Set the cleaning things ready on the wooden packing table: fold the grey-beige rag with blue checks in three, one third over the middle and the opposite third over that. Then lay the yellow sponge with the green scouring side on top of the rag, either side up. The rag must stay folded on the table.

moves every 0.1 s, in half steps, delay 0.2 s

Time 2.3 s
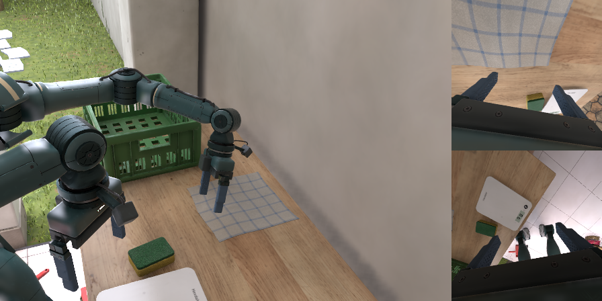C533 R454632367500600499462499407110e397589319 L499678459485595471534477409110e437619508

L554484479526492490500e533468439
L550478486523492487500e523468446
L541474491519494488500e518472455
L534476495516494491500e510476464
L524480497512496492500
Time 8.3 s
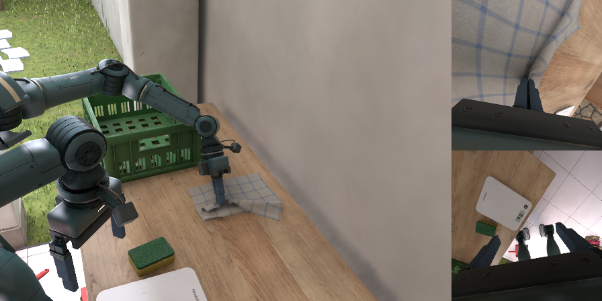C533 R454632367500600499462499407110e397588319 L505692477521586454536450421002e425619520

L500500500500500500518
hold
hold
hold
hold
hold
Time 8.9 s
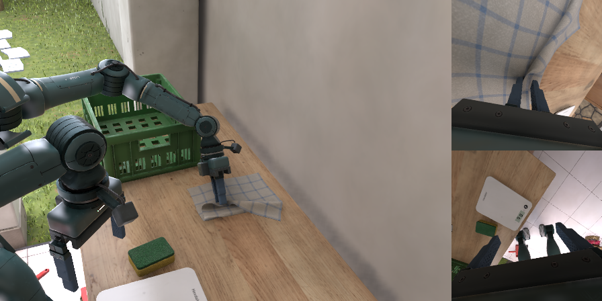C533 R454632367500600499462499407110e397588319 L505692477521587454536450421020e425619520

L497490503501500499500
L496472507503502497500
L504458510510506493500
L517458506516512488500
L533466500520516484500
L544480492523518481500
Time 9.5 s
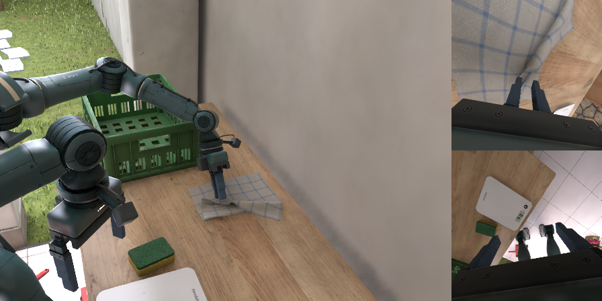C533 R454632367500600499462499407110e397588319 L505685478523588458532453418020e423617522

L551490488525516482500
L553494486525516482500
L553496486522516482500
L551494485522516482500
L551494485523516481500e535494464
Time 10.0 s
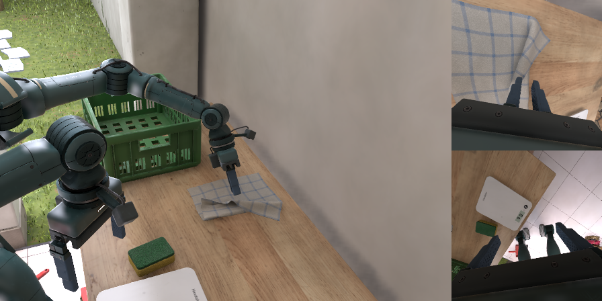C533 R454632367500600499462499407110e397588319 L516681476530591472513467407020e430616516

L554494485523516481500
L553498486523516481500
L553504486523516481500
L546508487520514484500
L534510490516510488500
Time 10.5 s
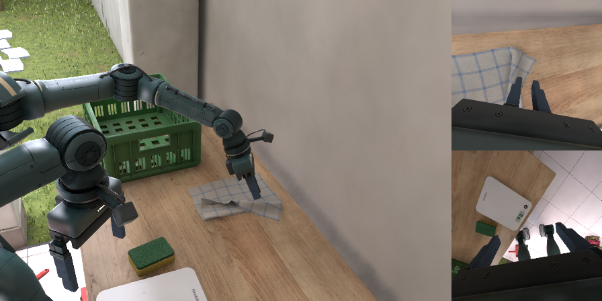C533 R454632367500600499462499407110e397588319 L532680472543589487493489401020e440616504

L521508494509506492500
L509504497504504496500
hold
hold
L514516500500504500500
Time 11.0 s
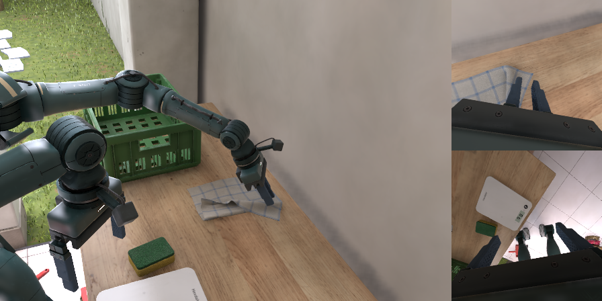C533 R454632367500600499462499407110e397588319 L539682470549587493484500401020e443618500

L527532499500508500500
L526544498500508500500
L517542498499506499500
L508534500
L504524499
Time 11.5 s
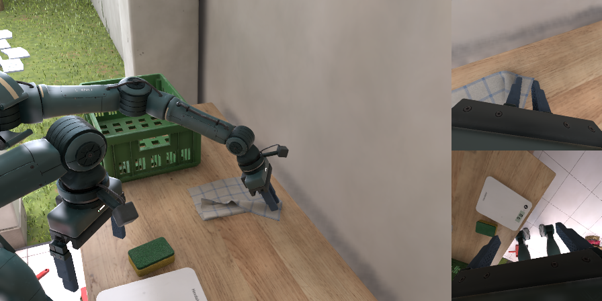C533 R454632367500600499462499407110e397588319 L543689470549587490480500402020e446623494

L501514499
hold
hold
hold
hold
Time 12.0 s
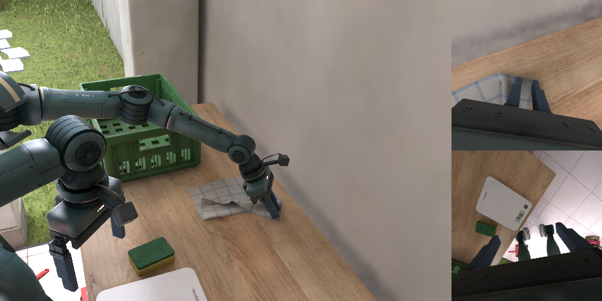C533 R454632367500600499462499407110e397588319 L544693470549586489479500402020e446625492

L500504503500500500490
L501504507500500500490
L503506509500500500490
L501506507501500501495
L501506507501500501495
L501504507499500501500
L500498508494494500500
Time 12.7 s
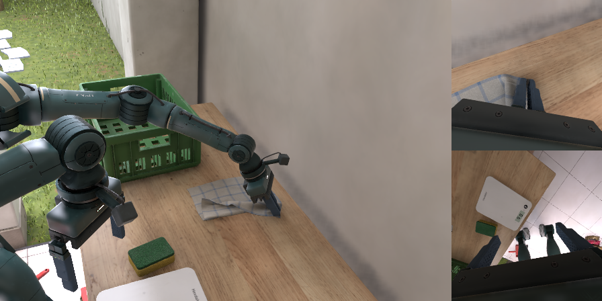C533 R454632367500600499462500407110e397588319 L544693471549586489479500402002e446625492

L501488510490486501500
L501478513484478501500e495484515
L502470520482472501500
L499472531480470499500
L500476535480472499500
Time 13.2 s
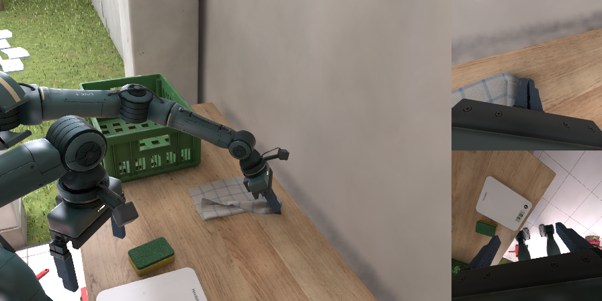C533 R454632367500600499462499407110e397588319 L544691473550586488488493401002e445624494

L500480541480472499500
L500484544480470499500
L499492545480470499500
L499498545479472501500
L499506542479472501500
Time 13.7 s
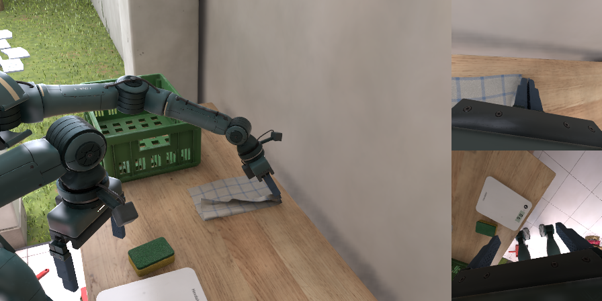C533 R454632367500600499462499407110e397588319 L544685483554583487515475404002e442621501

L500512538480472499500
L500518530480470499500
L499522523480472499500
L498522513483478499500
L498516507489484500500
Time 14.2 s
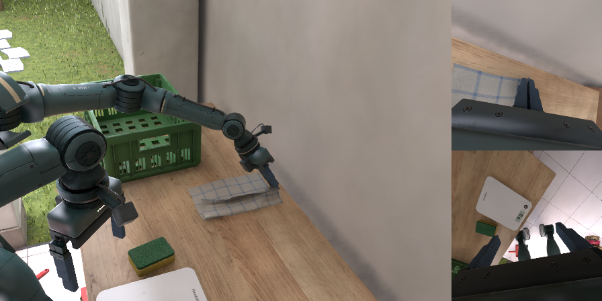C533 R454632367500600499462499407110e397588319 L543686494559580487539458418002e439623505

L500508503494490500500
hold
hold
hold
hold
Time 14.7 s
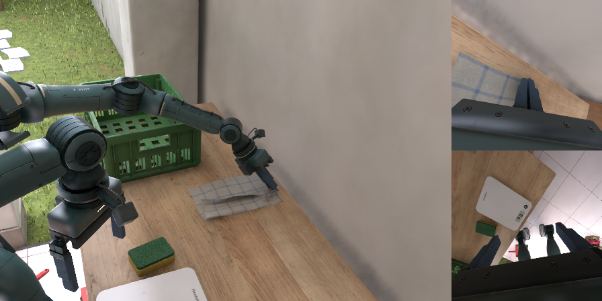C533 R454632367500600499462499407110e397588319 L543690496561578487549451428002e438625506

L500500500500500500518
hold
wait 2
L499498499
L490480501503502503500
L480462502504504507500
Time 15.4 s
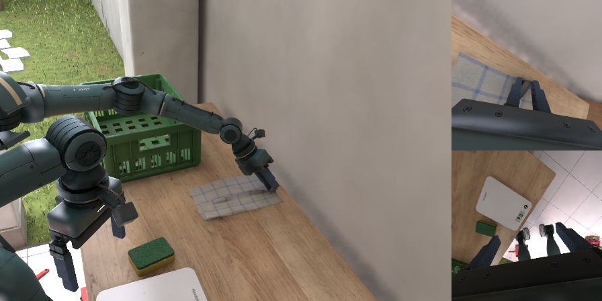C533 R454632367500600499462499407110e397588319 L543690496561578487549451428020e438625506

L459458506507508516500e481462529
L440466504509510524500
L428478505510512529500
L419490504510514531500
L418496506510514531500
